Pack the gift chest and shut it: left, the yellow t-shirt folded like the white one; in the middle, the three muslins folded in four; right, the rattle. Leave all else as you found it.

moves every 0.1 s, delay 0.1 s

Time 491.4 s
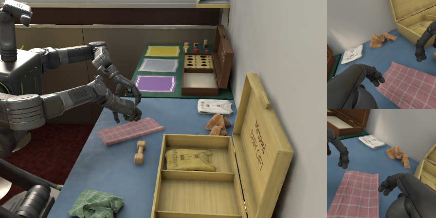C528 R455670540499595531597494523060t515509624i524584625m506584625r490540566l479539560e392613452 L451670574508595470400508499060t515490624i524416625m506415625r491460566l479461560e405636666

R509506503502486501500e505503505 L495506485498486501500
R508506503501486501500e506507505 L495507485498486501500
R508506503500485501500e508512506 L496508484499484501500
R508508503500483501500e509517507 L497508483500483501500
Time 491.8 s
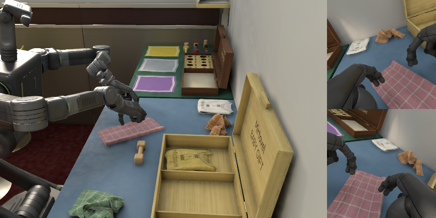C528 R459673542490595531590495543060t515509624i524584625m506584625r490540566l479539560e394616454 L450673568513594469403506478060t515490624i524416625m506415625r491460566l479461560e412638656

R507509503500484500500 L498509484500484501500
R505511503500487500500 L498510487500487500500
R502514502500492500500 L498514492500492500500
R500514501 L499515497
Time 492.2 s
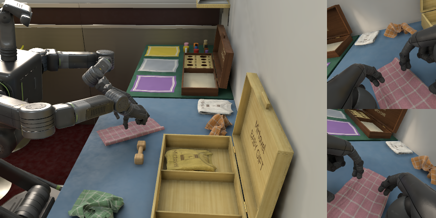C528 R461677543484594529581496558060t515509624i524584625m506584625r490540566l479539560e397622456 L450677563518594472408505461060t515490624i524416625m506415625r491460566l479461560e416640646

R499512501 L499513500e500504500
R498510501 L499509501
R499505500 L499505501
hold
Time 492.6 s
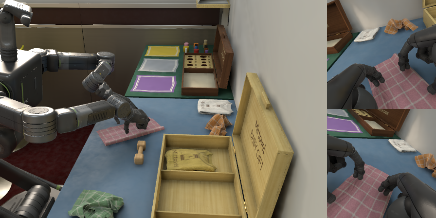C528 R461683543484594529581496559060t515509624i524584625m506584625r490540566l479539560e397626457 L450683563518594472409505459060t515490624i524416625m506415625r491460566l479461560e416643644

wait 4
R499499501 L500499501
R499499502
hold
hold
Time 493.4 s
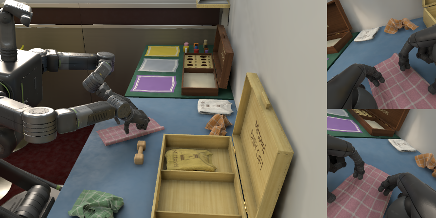C528 R461683543484594529581496559060t515509624i524584625m506584625r490540566l479539560e398626457 L450683563518594472409505460060t515490624i524416625m506415625r491460566l479461560e416643645

hold
R499504500 L499503500
R499508501500499499500 L498508500
R498511501 L498511501
R498510501 L499510501500501501500
